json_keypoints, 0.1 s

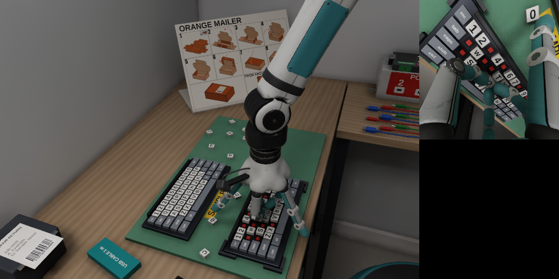R 475 355 46, -1 -1 -100, 10 -100 1, 14, tips 0 -15 132, 98 -32 141, 9 12 133, -9 12 133, -97 -32 142. Camera 269 909 625, 43 -71 -55, -87 -49 -4
{"arm": {"points": [476.3, 356.5, 166.2, 473.8, 372.4, 46.1, 477.0, 338.6, 46.4], "thumb": [0.0, -14.8, 132.3], "index": [98.1, -31.6, 141.2], "middle": [9.2, 12.2, 132.7], "ring": [-8.9, 11.9, 132.9], "little": [-96.7, -31.6, 142.0]}}

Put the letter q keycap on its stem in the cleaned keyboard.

{"arm": {"points": [479.1, 405.0, 164.8, 477.3, 414.0, 44.8, 479.2, 394.1, 44.9], "thumb": [0.0, -12.7, 130.4], "index": [102.5, -33.0, 137.7], "middle": [7.5, 9.6, 130.8], "ring": [-6.1, 8.8, 130.3], "little": [-101.2, -33.2, 138.3]}}
